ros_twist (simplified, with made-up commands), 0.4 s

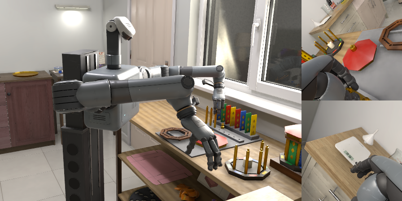R 500 -328 227, 0 0 -100, 85 -53 0, 96, tips 17 -13 122, 29 106 123, 6 107 125, -18 107 121. L 465 531 122, 1 -1 -100, -22 98 -1, 3, tips 17 -37 123, 24 -57 124, 6 -56 125, -13 -40 64. Base. Camera 601 -1248 665, -28 92 -27, 96 29 2

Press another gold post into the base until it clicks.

right_twist: {linear: {x: 0.000, y: 0.000, z: 0.000}, angular: {x: 0.00, y: 0.00, z: 0.00}}
right_gripper: {position: 0.096}
right_thumb: {thumb_x: 0.000, thumb_y: 0.000, thumb_z: 0.000}
right_index: {index_x: 0.000, index_y: 0.000, index_z: 0.000}
right_middle: {middle_x: 0.000, middle_y: 0.000, middle_z: 0.000}
right_ring: {ring_x: 0.000, ring_y: 0.000, ring_z: 0.000}
left_twist: {linear: {x: 0.001, y: -0.002, z: 0.048}, angular: {x: 0.00, y: 0.00, z: 0.00}}
left_gripper: {position: 0.000}
left_thumb: {thumb_x: 0.000, thumb_y: 0.000, thumb_z: 0.000}
left_index: {index_x: 0.000, index_y: 0.000, index_z: 0.000}
left_middle: {middle_x: 0.000, middle_y: 0.000, middle_z: 0.000}
left_ring: {ring_x: 0.000, ring_y: 0.000, ring_z: -0.010}
cmd_vel: {linear: {x: 0.000, y: 0.000}, angular: {z: 0.000}}
